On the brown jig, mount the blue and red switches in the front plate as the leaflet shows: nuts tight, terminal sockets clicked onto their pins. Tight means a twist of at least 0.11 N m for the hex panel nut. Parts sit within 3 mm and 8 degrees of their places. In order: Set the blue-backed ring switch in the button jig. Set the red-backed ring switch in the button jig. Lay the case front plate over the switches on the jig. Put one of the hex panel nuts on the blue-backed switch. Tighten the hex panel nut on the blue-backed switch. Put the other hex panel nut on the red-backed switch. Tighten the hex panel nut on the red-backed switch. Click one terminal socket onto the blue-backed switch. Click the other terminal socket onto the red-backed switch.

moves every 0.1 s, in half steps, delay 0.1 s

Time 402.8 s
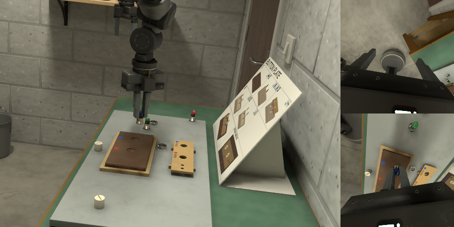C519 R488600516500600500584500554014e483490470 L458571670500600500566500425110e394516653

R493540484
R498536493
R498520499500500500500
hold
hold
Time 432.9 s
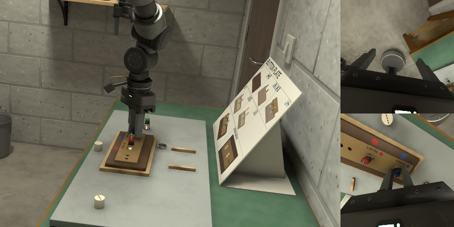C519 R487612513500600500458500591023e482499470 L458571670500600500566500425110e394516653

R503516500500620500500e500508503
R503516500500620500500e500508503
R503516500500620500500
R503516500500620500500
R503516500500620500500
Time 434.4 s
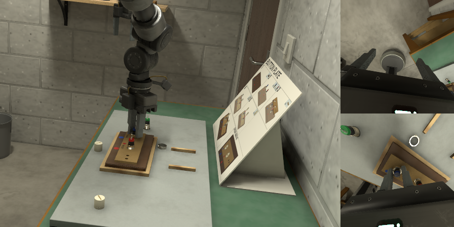C519 R487612513500600499552500415023e479502468 L458571670500600500566500425110e394516653

R501508498500576500500
R501502498500534500510
R503500500
hold
R500500500
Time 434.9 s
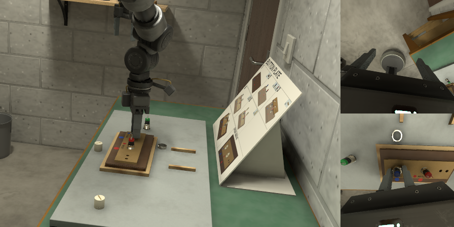C519 R488612513500600499521499402033e479502468 L458572670500600500566500425110e394516653

R497498500501492498500
R497498500500454500500
R500500500500414500500
R502500501500388500500
R500500500500382500500
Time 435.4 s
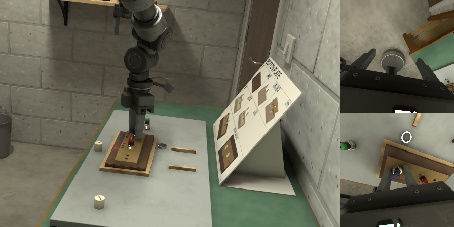C519 R488612513500600500563500423033e479502468 L458571670500600500566500425110e394516653

R500500500500380500500
R500500500500382500500e505494507
R500500500500382500500
R500500500500382500500
R499500502500382500500
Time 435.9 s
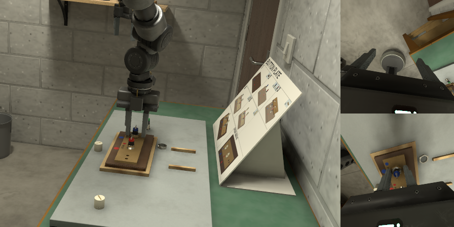C519 R488612513500600500599500512033e480501468 L458571670500600500566500425110e394516653

R500500500500382500500
R498500499500380500500e505494507
R498500499500382500500
R499500502500380500500
R499500502500382500500
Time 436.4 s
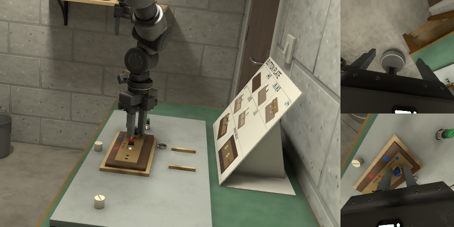C519 R488612513500600500542500591033e481500469 L458572670500600500566500425110e394516653

R500500500500382500500
R500500500500380500500
R500500500500382500500e505494507
R500500500500380500500
R502498501501382498500
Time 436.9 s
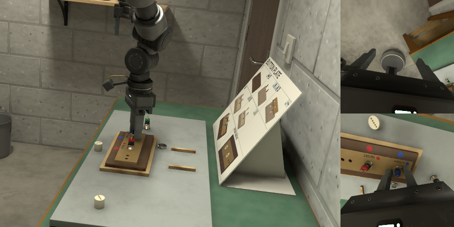C519 R488612513500600500446500584033e482499470 L458571670500600500566500425110e394516653

R500500500500382500500
R498500499500382500500e505492507
R499500502500380500500
R499500502500380500500
R500500500500382500500
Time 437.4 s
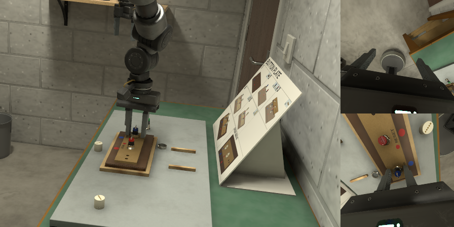C519 R488612513500600500400500499033e482497471 L458572670500600500566500425110e394516653

R500498500500382500500
R498498499500388500500
R498500499500426500500
R500500500500468500500
hold
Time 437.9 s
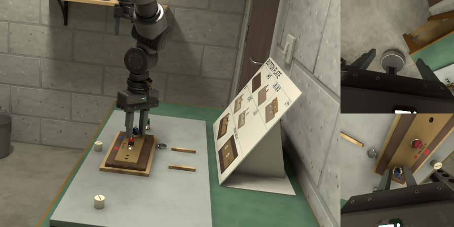C519 R488612513500600500426500433033e483497471 L458572670500600500566500425110e394516653

hold
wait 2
R497498500500502500480
hold
R498498499500500500500
hold
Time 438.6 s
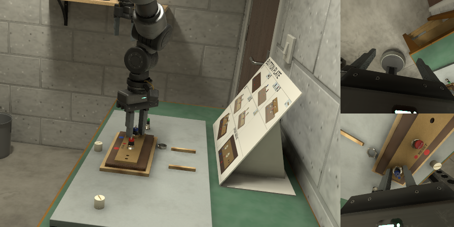C519 R487611513500600500426500433024e483497471 L458572670500600500566500425110e394516653

R500500500
R499506502
R499512502500508500500
R499514502500544500500e505502509
R499514502502586501500
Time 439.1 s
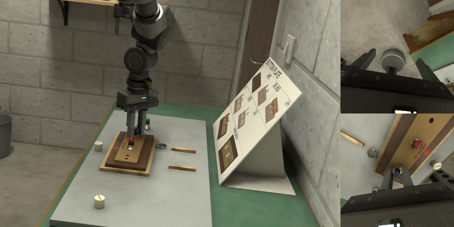C519 R487612513501600500420501441023e483497472 L458571670500600500566500425110e394516653

R500514500502612501500
R500514500502620501500
R500514500502620501500
R499514502500620500500
R499514502500620500500
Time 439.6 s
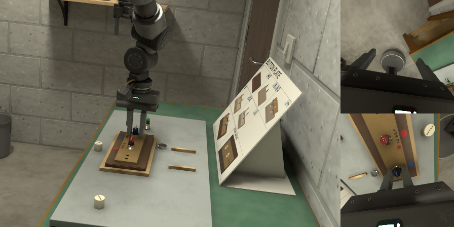C519 R488612513501600500406501533023e482498470 L458571670500600500566500425110e394516653

R499514502502620501500e499510502
R499514502502620501500e499510502
R499514502502620501500e500508503
R499514502502620501500
R499514502502620501500
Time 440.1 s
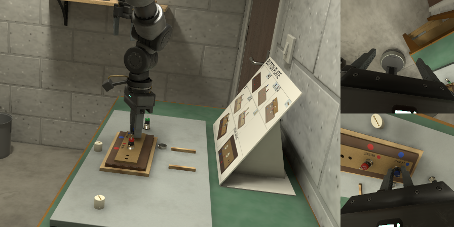C519 R488612513501600500478500597023e481499470 L458571670500600500566500425110e394516653

R499514502502620501500
R499514502502620501500
R499514502502620501500
R499514502500620500500e501510506
R499514502500620500500e501508506
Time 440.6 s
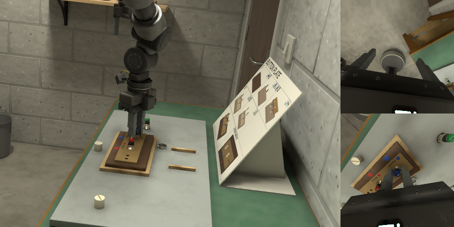C519 R488612513501600500570500571023e480501469 L458571670500600500566500425110e394516653

R499514502502620501500e499508502
R499514502502620501500e497512500
R499514502502620501500e499510502
R499514502502620501500
R499514502502620501500
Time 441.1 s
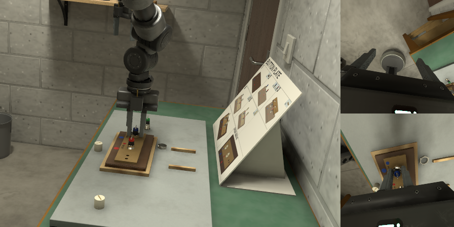C519 R488612513500600500598499479023e480501468 L458571670500600500566500425110e394516653

R499514502502620501500
R499514502502618501500
R499514502502620501500
R499514502500614500500
R499512502500576500500
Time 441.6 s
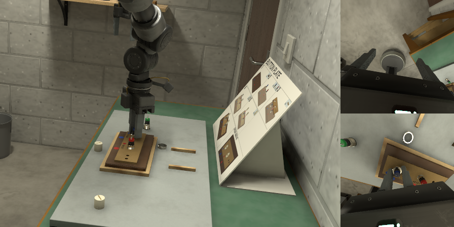C519 R487612513500600500536499407023e479503467 L458571670500600500566500425110e394516653

R499510502
R500508500
R500504500
R500502500
R500500500500500500510
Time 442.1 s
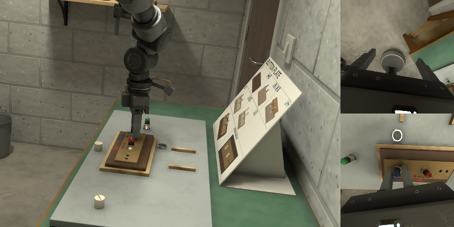C519 R487612513500600500522500402023e479503467 L458571670500600500566500425110e394516653

hold
hold
R499500502
R499500502500494500500
R499500502500456500500e505494504
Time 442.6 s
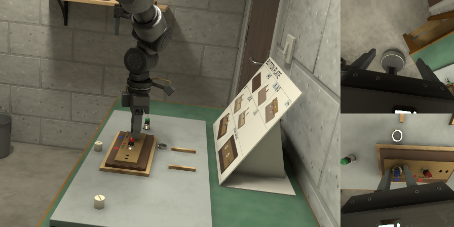C519 R487612513500600500523500403033e479503467 L458571670500600500566500425110e394516653

R500500500500414500500
R500500500500388500500
R500500500500382500500
R500500500500380500500
R500500500500382500500e505490504
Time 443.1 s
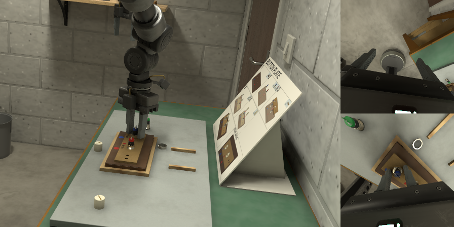C519 R488612513500600500589500454033e479502467 L458571670500600500566500425110e394516653

R498500499500382500500
R500500500500382500500
R497500500500382500500
R499500502500382500500
R500500500500380500500
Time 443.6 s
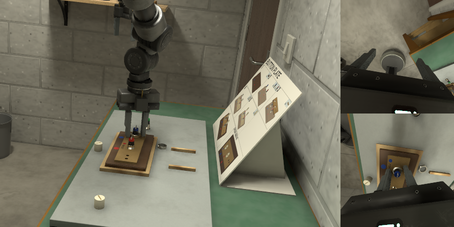C519 R487612513500600500586500550033e480501468 L458572670500600500566500425110e394516653

R500500500500380500500
R500498500500382500500e505494507
R499500502500382500500
R500500500500382500500
R498500499500382500500
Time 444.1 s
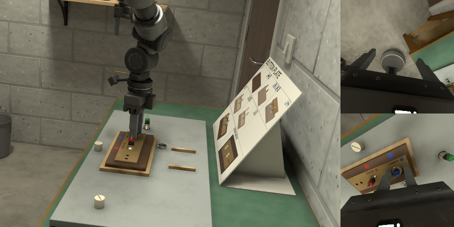C519 R487612514500600500504500600033e481500469 L458572670500600500566500425110e394516653

R500498500500380500500
R500500500501382498500e505492507
R500500500501382498500
R500500500500380500500
R499500502500382500500
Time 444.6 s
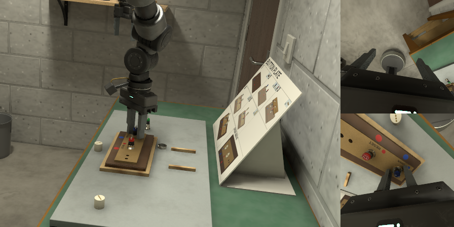C519 R488612513500600500417500556033e482498470 L458571670500600500566500425110e394516653

R499500502500382500500
R498500499500382500500
R500498500500382500500
R500500500500382500500e505494507
R500500500500388500500
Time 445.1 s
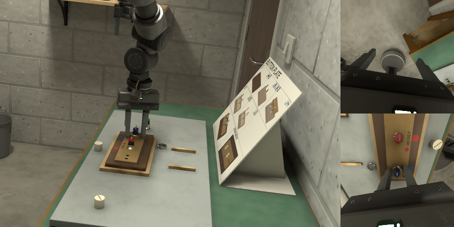C519 R487612513500600500408500461033e482498471 L458572670500600500566500425110e394516653

R500500500500426500500
R500498500500468500500
R500500500500494500500
hold
hold
R500500500500500500480
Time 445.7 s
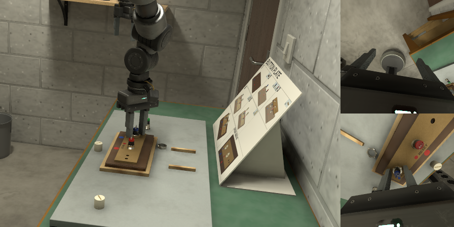C519 R488612513500600500426500433033e483497471 L458571670500600500566500425110e394516653

hold
hold
R497498500
hold
hold
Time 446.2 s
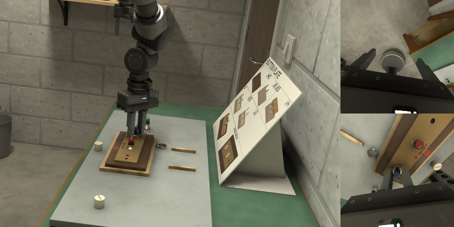C519 R487612513500600500426500433023e482497471 L458572670500600500566500425110e394516653

R500504500
R500510500
R500512500500524500500
R500514500500566500500
R500514500500602500500
R500514500502618501500e499510502
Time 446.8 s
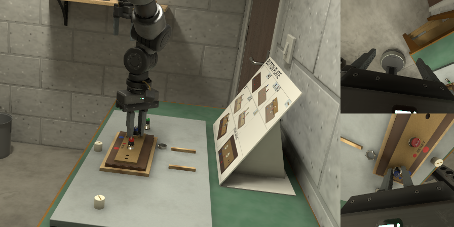C519 R487612513501600500411501455023e482498471 L458571670500600500566500425110e394516653

R500514500502620501500e500506503
R500514500500620500500
R500514500499620502500
R500514500502620501500
R500514500502620501500
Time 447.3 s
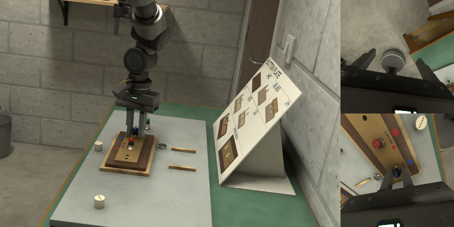C519 R487612513500600499414500551023e482499470 L458571670500600500566500425110e394516653

R500514500500620500500
R500514500500618500500
R500514500500620500500e500508503
R500514500502622501500e500506503
R500514500502622501500
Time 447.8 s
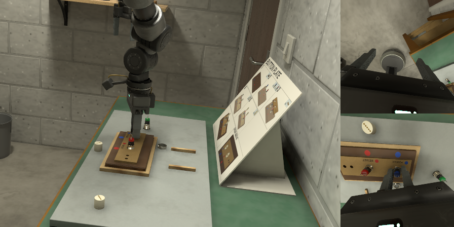C519 R487612513500600500497500600023e481500469 L458571670500600500566500425110e394516653

R500514500500620500500
R500514500500620500500
R500514500500620500500
R500514500502620501500
R500514500500620500500
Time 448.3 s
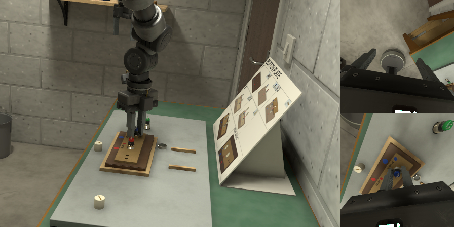C519 R487612513500600500583500556023e480502468 L458571670500600500566500425110e394516653

R500514500500620500500e500506503
R500514500500620500500
R500514500502620501500
R500514500500620500500
R500514500500620500500
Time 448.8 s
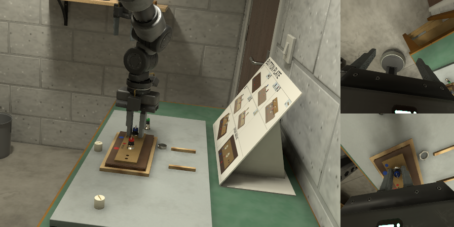C519 R487612513500600500591500459023e479503468 L458571670500600500566500425110e394516653

R500514500500620500500
R500514500502620501500
R500510500502596501500e500504503
R500504500500552500500
R500500500500518500510
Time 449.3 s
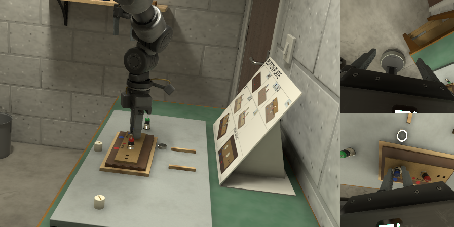C519 R487612513500600500524500403023e479503467 L458571670500600500566500425110e394516653

hold
hold
hold
R497498500500476500500
R500500500500432500500
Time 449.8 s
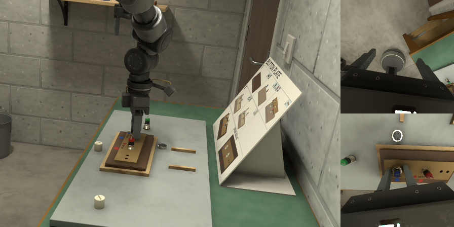C519 R487612513500600500522500402033e479503467 L458571670500600500566500425110e394516653

R500500500500396500500
R500500500500384500500
R500500500500382500500
R500500500500382500500
R500500500500380500500e506490505
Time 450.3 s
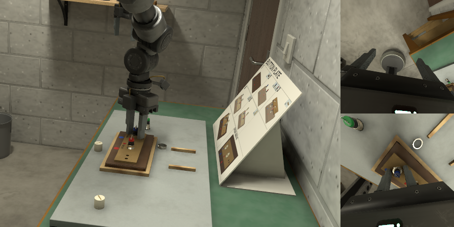C519 R487612513500600500589500454033e479503467 L458571670500600500566500425110e394516653

R499500502500380500500
R502500501500380500500
R500500500500380500500
R500498500500382500500
R497500500500382500500
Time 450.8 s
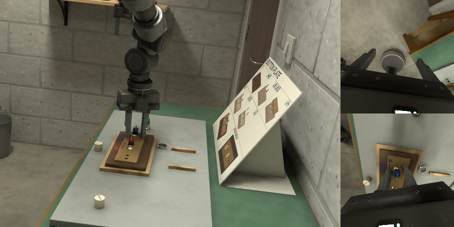C519 R488612513500600500586500551033e480501468 L458572670500600500566500425110e394516653

R497500500500382500500
R500500500500380500500e505492504
R500500500500382500500
R500500500500382500500
R498500499500382500500
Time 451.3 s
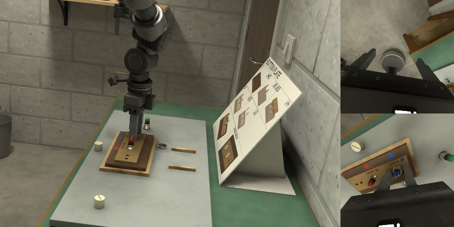C519 R487612513500600500503500600033e481500469 L458572670500600500566500425110e394516653

R500498500500382500500
R500500500500382500500
R499500502500382500500e505494507
R499500502500380500500
R500498503502382501500
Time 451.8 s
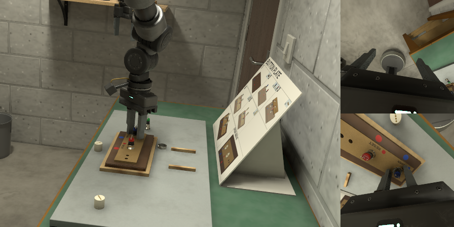C519 R487612513500600500417500556033e481499470 L458571670500600500566500425110e394516653

R500500500500382500500
R500500497500380500500
R498500499500382500500e505492507
R500500500500382500500
R500500503500406500500
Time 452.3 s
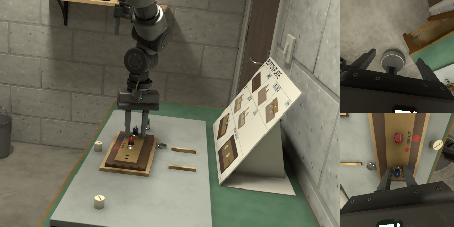C519 R487612513500600500408500460033e482498471 L458571670500600500566500425110e394516653

R500500500500448500500
hold
R498500499500498500500
hold
hold
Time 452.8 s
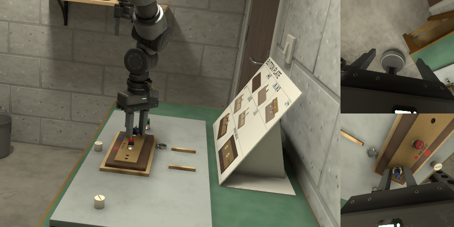C519 R487612513500600500426500432033e482498471 L458572670500600500566500425110e394516653

R500498500
R500496500500500500480
hold
hold
hold
hold
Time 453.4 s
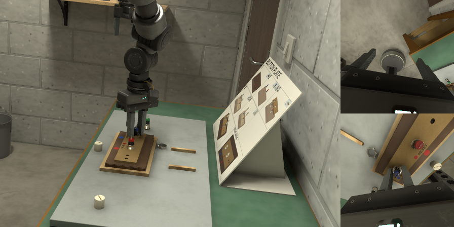C519 R487612513500600500426500432024e482498471 L458572670500600500566500425110e394516653

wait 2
R500508500
R500514500500508500500
R500514500500546500500
R500514500500586500500
R500514500502612501500
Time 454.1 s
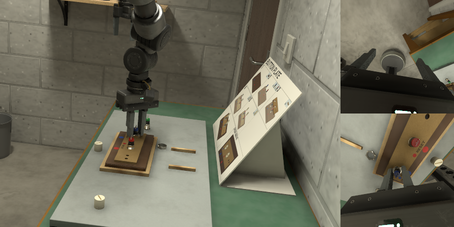C519 R487612513501600500411500455023e482498471 L458571670500600500566500425110e394516653

R500514500502618501500e499510502
R500514500502620501500e500508503
R500514500500620500500
R500514500500620500500
R500514500502620501500
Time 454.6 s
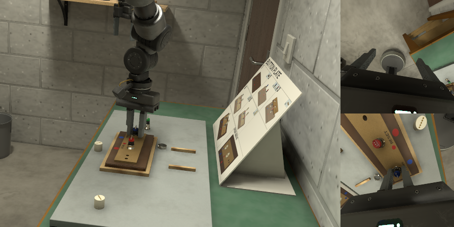C519 R488612513501600500414501551023e481499470 L458571670500600500566500425110e394516653

R500514500502620501500
R500514500502620501500
R500514500500620500500
R500514500500620500500e501508506
R500514500500620500500
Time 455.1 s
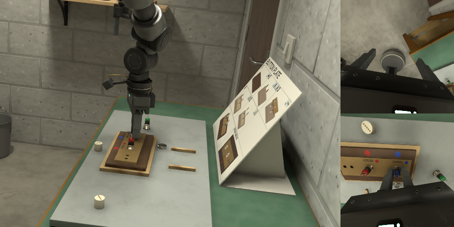C519 R488612513501600500498500600023e480501469 L458571670500600500566500425110e394516653

R500514500502620501500
R499514502502620501500
R499514502502620501500
R499514502502620501500
R499514502502620501500e500508503
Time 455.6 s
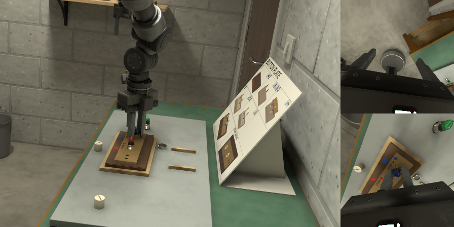C519 R488612513501600500584500555023e479502468 L458571670500600500566500425110e394516653

R499514502502618501500
R499514502500620503500
R499514502502620501500
R500514500502614501500
R500514500500590500500
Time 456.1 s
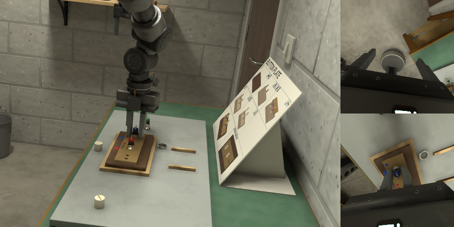C519 R487612513501600500592500461023e479503467 L458571670500600500566500425110e394516653

R500514500499564502500
R502514501500546500500
R502514501502540501500
R502514501502540501500
R502514501502544501500
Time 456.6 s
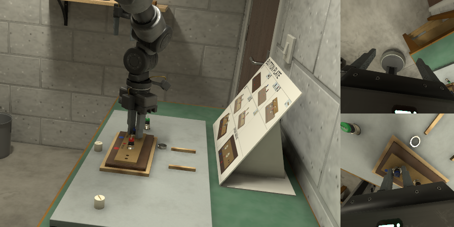C519 R487612513500600500567500425023e478504467 L458571670500600500566500425110e394516653

R500514500500570500500e502504507
R500514500500590500500
R500508500500570500500
R500502500502534501510
R500500500
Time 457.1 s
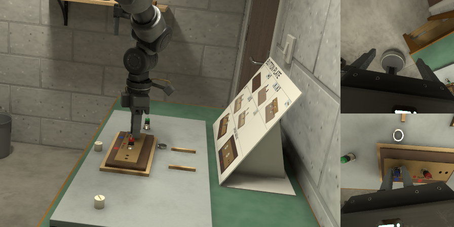C519 R487612513500600500522500402023e478503467 L458572670500600500566500425110e394516653

hold
R500500500
R499500502500492500500
R499500502500454500500
R500500500500414500500
